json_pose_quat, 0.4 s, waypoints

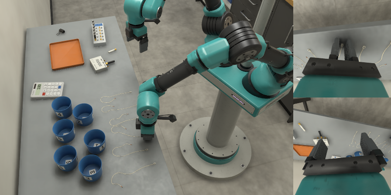R 509 -261 203, 0 0 -100, 0 100 0, 94. L 692 75 17, 0 0 -100, 62 79 0, 18. Camera 1074 593 972, -39 -54 -75, -81 59 0
{"right": {"position": [0.509, -0.261, 0.203], "rotation": [0.000, 0.000, -1.000, 0.000], "gripper": 0.094}, "left": {"position": [0.692, 0.075, 0.017], "rotation": [0.000, 0.327, 0.945, -0.002], "gripper": 0.018}}

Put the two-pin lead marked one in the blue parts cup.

{"left": {"position": [0.692, 0.075, 0.012]}}
